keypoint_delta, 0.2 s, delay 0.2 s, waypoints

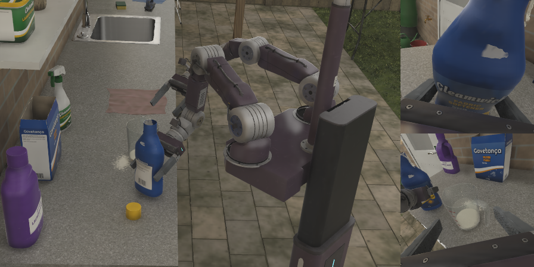R -80 924 1864, -58 51 -64, -74 1 67, 110. L -122 999 1532, -57 46 -68, -76 1 65, 100. Camera 1095, 3 48 87, 100 -6 0

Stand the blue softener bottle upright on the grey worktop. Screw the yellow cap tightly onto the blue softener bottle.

R500500500 L500510500493499506508499493
